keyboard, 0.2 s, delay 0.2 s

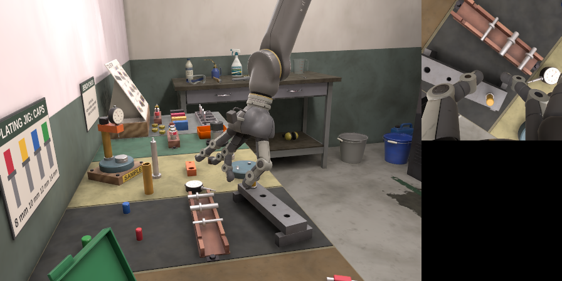R 60 330 755, -28 93 -22, -68 -4 73, 32, tips 0 -28 176, 30 124 157, 0 27 178, -30 121 161. Camera 425, -1 30 95, 100 4 0

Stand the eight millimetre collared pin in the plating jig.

> a13 f5 s13 i3 e2 l3
